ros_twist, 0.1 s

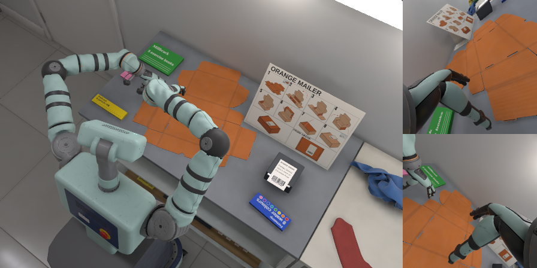R 487 52 1086, 0 0 -100, 100 0 0, 81, tips 13 -10 103, 18 89 104, 3 90 105. L 582 252 900, -4 1 -100, -61 80 3, 81, tips 13 10 103, 18 -89 104, 3 -90 105. Base. Camera -132 -491 2300, 40 27 -87, 57 -82 1

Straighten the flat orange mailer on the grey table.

right_twist: {linear: {x: 0.000, y: 0.000, z: 0.000}, angular: {x: 0.00, y: 0.00, z: 0.00}}
right_gripper: {position: 0.081}
right_thumb: {thumb_x: 0.000, thumb_y: 0.000, thumb_z: 0.000}
right_index: {index_x: 0.000, index_y: 0.000, index_z: 0.000}
right_middle: {middle_x: 0.000, middle_y: 0.000, middle_z: 0.000}
left_twist: {linear: {x: -0.014, y: 0.058, z: 0.002}, angular: {x: 0.21, y: 0.00, z: 0.12}}
left_gripper: {position: 0.081}
left_thumb: {thumb_x: 0.000, thumb_y: 0.000, thumb_z: 0.000}
left_index: {index_x: 0.000, index_y: 0.000, index_z: 0.000}
left_middle: {middle_x: 0.000, middle_y: 0.000, middle_z: 0.000}
cmd_vel: {linear: {x: 0.000, y: 0.000}, angular: {z: 0.00}}
